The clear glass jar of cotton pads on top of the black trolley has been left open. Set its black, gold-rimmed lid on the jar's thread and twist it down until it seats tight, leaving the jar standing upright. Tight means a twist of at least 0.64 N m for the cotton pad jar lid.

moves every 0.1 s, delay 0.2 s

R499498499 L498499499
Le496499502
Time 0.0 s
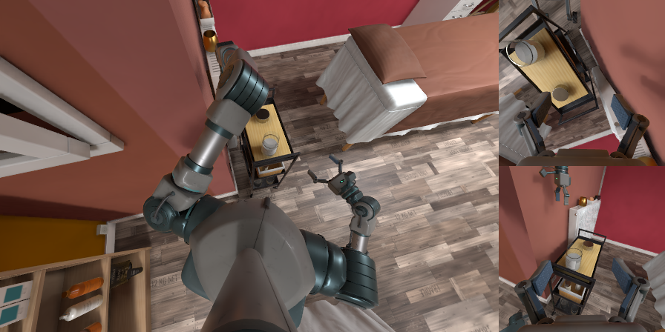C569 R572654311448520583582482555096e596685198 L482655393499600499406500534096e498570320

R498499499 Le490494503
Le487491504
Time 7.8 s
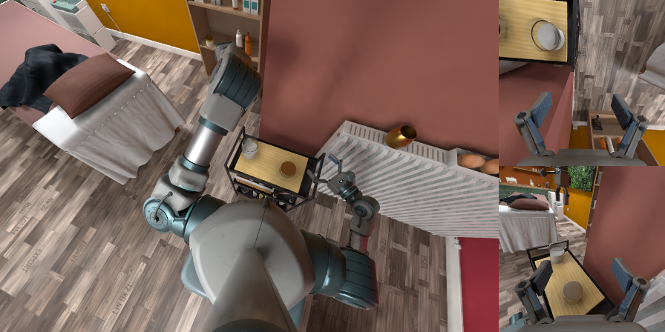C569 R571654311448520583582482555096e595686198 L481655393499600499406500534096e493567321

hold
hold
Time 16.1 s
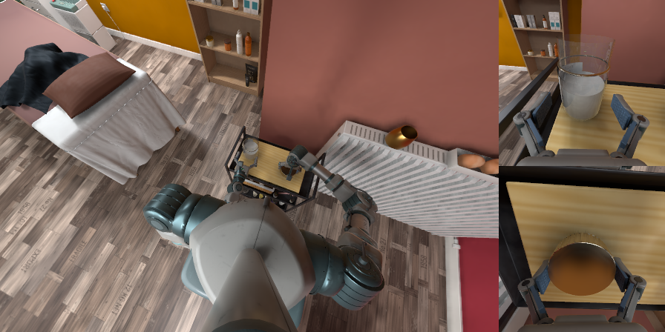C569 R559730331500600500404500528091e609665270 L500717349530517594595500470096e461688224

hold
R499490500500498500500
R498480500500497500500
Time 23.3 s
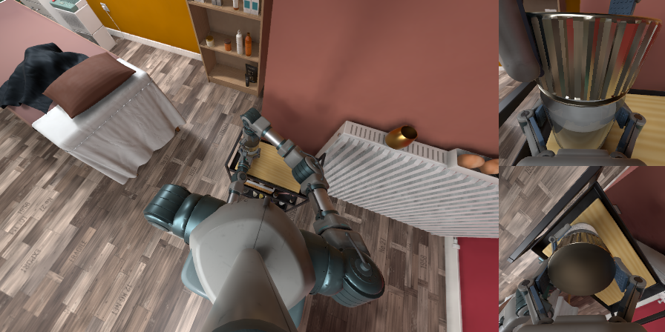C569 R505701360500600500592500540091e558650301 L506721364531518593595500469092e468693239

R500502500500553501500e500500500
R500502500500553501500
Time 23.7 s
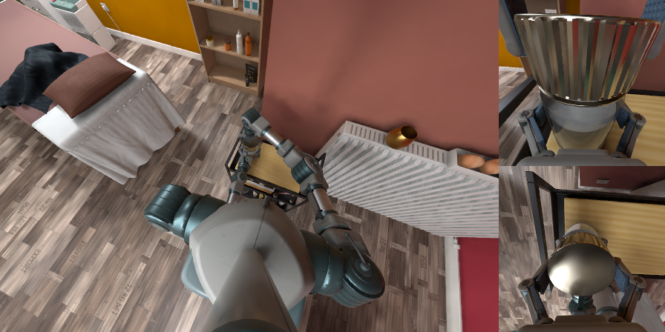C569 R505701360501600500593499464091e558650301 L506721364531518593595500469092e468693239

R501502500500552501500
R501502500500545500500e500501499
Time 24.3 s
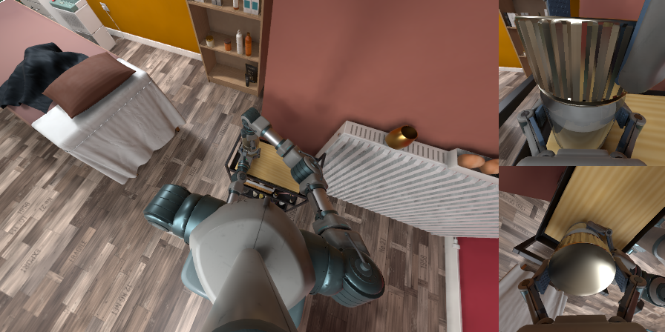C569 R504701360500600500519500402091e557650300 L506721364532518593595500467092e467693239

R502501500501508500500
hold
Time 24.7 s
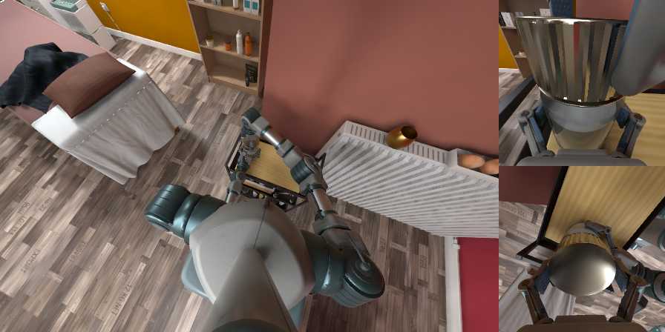C569 R504701360500600500515500401091e557650300 L506721364535518592593500464092e464694239

hold
hold
hold
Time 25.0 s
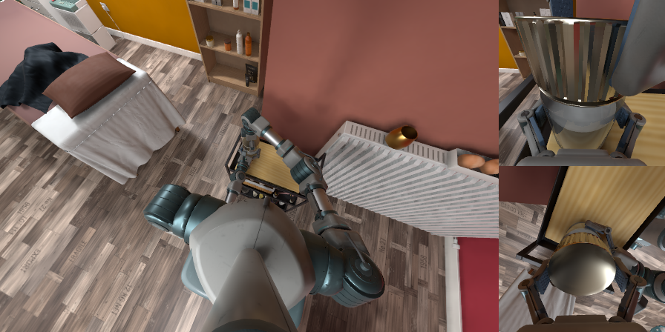C569 R504701360500600500515500401091e557650300 L506721364535518592593500464092e465694239

R500497498 L500497498
R500491498 L498497492
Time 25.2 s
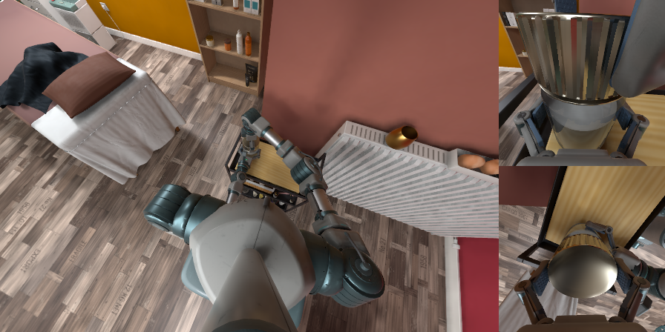C569 R505702360500600500511500401096e557651300 L506721363531518593595500468096e468693238

R500482498e503490505 L496495484
R501470498e508481509 L493493474
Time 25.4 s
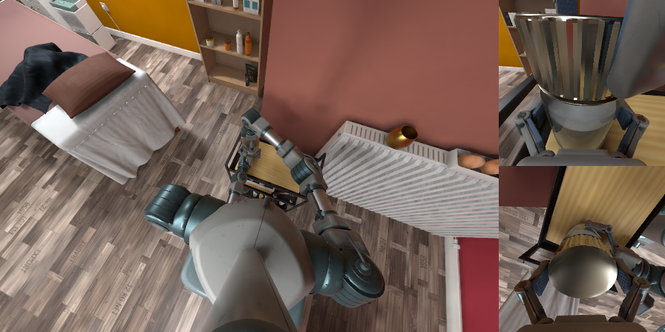C569 R505701360500600500510500401096e557651300 L506721363531518593595500469096e468693238

R502461496e511476511 L490491466
R503457492e516473510 L488489460
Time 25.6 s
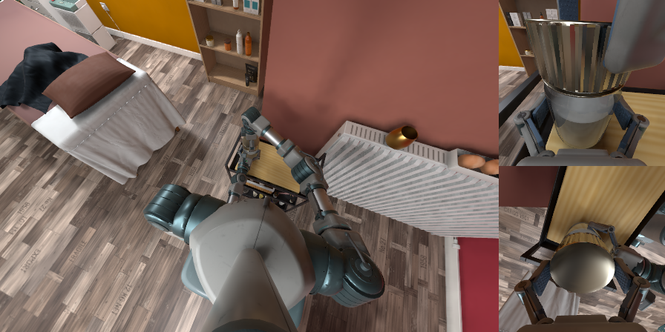C569 R505698360500600500510500400096e558649300 L505720360530518594595500469096e467692234

R505457487e520470510 L488487459
R507465483e521478506 L490488465
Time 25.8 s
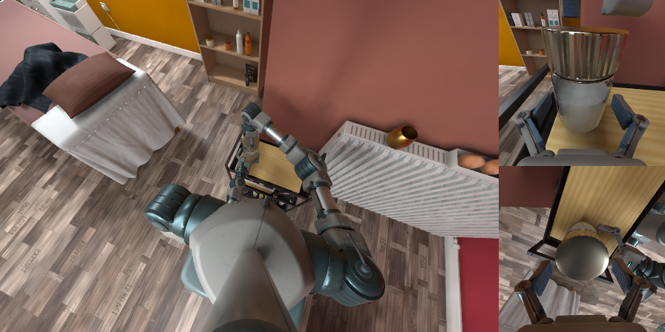C569 R505691360500600501510501400096e561645302 L503719353530518594595500469096e465690228

R508475482e520486502 L492490472
R507485485e515490501 L495493481
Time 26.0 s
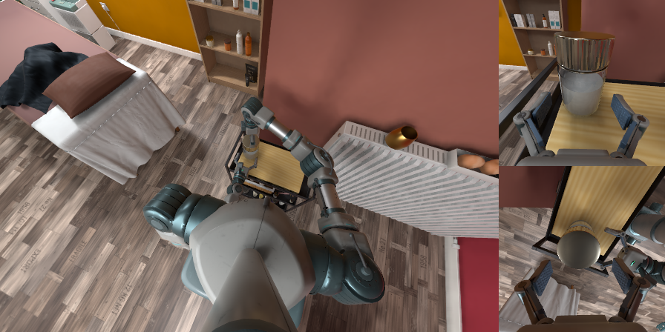C569 R506682358500600501510501400096e565638305 L500716345530518594595500469096e461686220

R505491489e510492501 L497495487
R503495493 L498497494
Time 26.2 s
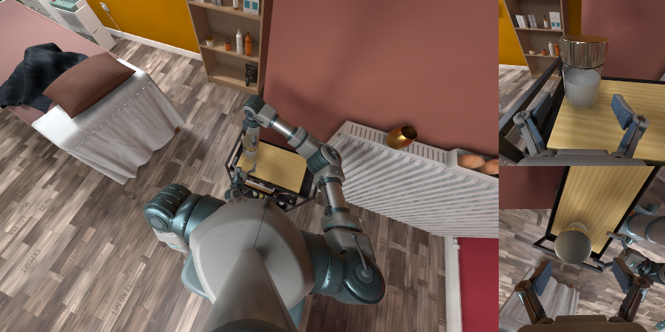C569 R507676354500600501510501400096e570635306 L498714339530518594595500469096e458683215

R501498497
L501498499
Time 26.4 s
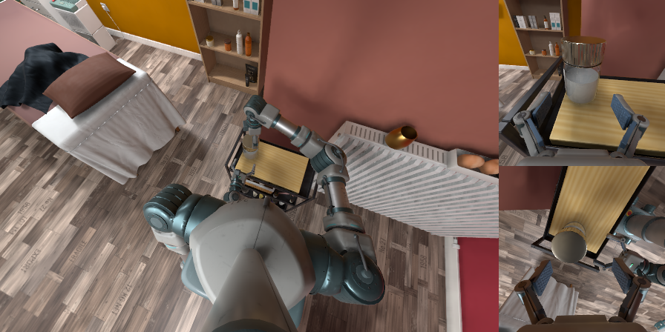C569 R508675352501600501510501400096e572634306 L497714336530518594595500469096e455682213

hold
hold
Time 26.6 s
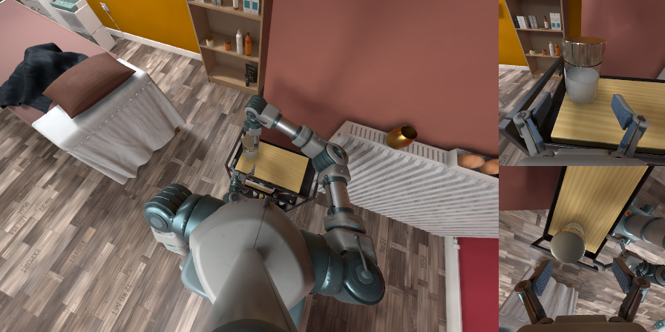C569 R508674351500600501510501400096e573633306 L497713336530518594595500469096e455682212

hold
hold
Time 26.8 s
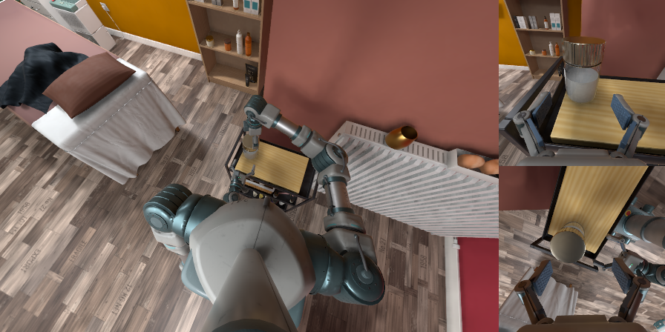C569 R508674351500600500510500400096e573633306 L497713335530518594595500469096e455682212

L501499499
hold
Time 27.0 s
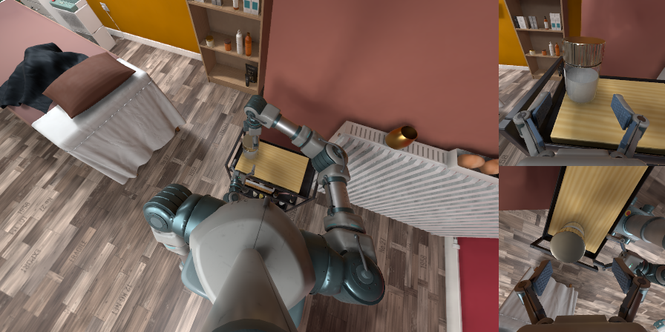C569 R508674351500600500510500400096e573633306 L497713335530518594595500469096e455682212

hold
hold
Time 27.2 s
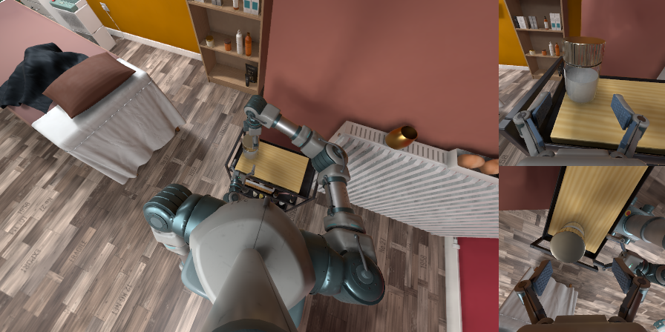C569 R508674351500600500510500400096e573633306 L497713335530518594595500469096e455682212

hold
hold
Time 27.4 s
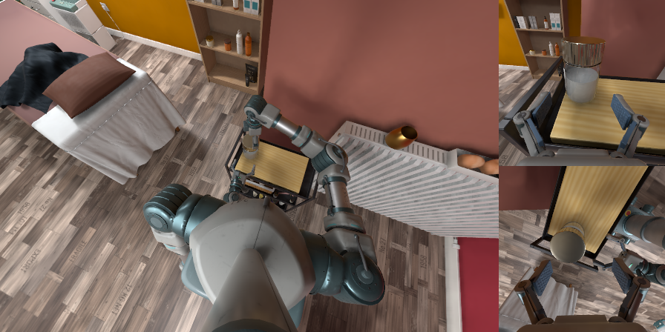C569 R508674351500600500510500400096e573633306 L497713335530518594595500469096e455682212

done
